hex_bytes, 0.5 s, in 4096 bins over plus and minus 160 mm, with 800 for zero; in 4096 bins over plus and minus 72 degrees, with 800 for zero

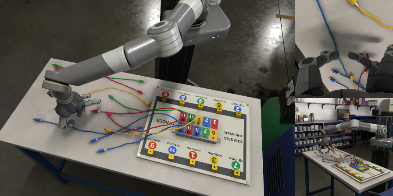R -323 877 484, -4 100 2, 53 0 85, 23, tips 0 -24 157, 30 125 157, 0 22 160, -30 124 157. Base. Camera 919, 0 83 56, 100 0 0

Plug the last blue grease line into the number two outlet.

4B47E58037DB7CE5F7DB18008107FD8008008008007ED801800800800800800800
